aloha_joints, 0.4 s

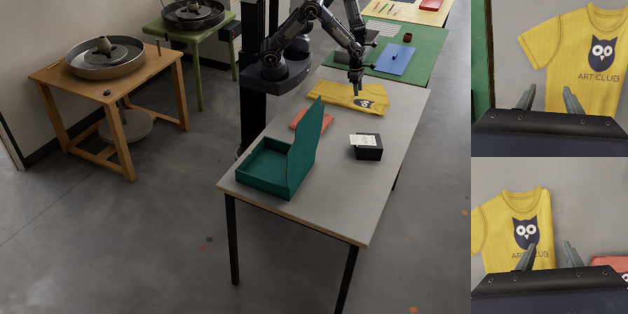R joints -25 43 -15 97 -22 35 29, 530 -101 119, 22 0 -97, 2 -100 0, 52. L joints -1 34 18 111 -51 42 54, 458 126 122, 18 0 -98, 1 -100 0, 52. Torso joints 533. Base. Camera 956 -1960 1221, -42 64 -65, 85 52 -4
[-0.010, 0.602, 0.306, 1.941, -0.897, 0.738, 0.949, 0.48, -0.443, 0.751, -0.254, 1.689, -0.382, 0.613, 0.512, 0.47, 0.533, 0.000, 0.000, 0.000]

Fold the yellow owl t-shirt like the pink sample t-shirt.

[-0.012, 0.505, 0.320, 2.132, -0.870, 0.709, 1.006, 0.48, -0.487, 0.919, -0.248, 1.467, -0.370, 0.640, 0.565, 0.47, 0.533, 0.000, 0.000, 0.000]
